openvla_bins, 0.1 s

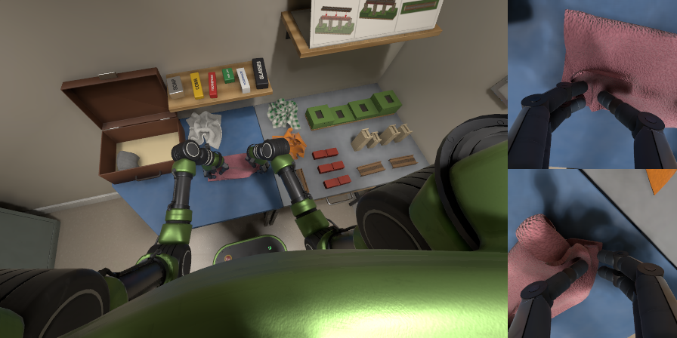R 14 -8 929, 0 42 91, 86 47 -22, 11, tips 0 -14 144, 12 15 146, -12 14 146. L -161 19 917, 0 41 91, 96 -24 11, 12, tips 0 15 145, 12 -14 146, -12 -15 146. Base. Camera 869, 0 -41 -91

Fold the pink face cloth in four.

129 128 128 128 128 128 59 128 128 128 128 128 128 128 127 128 127 129 128 128 128 128 57 128 128 128 128 128 128 128 129 128 128 128 128
